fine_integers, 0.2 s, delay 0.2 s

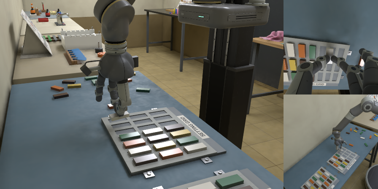R 605 266 80, -4 -8 -100, -3 -100 8, 1, tips 0 -14 176, 30 96 176, 0 10 179, -30 94 176. Base. Camera 900 965 419, -44 -82 -37, -88 47 0
60491,26558,7976,30602,-456,-613,84,0,-1416,17590,3034,9565,17573,0,998,17853,-3034,9448,17649,0,0,0

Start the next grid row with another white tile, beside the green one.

59747,29233,6097,30555,-1796,-653,0,0,-748,17298,3034,9525,17590,0,-199,17326,-3034,9495,17619,12,0,-4
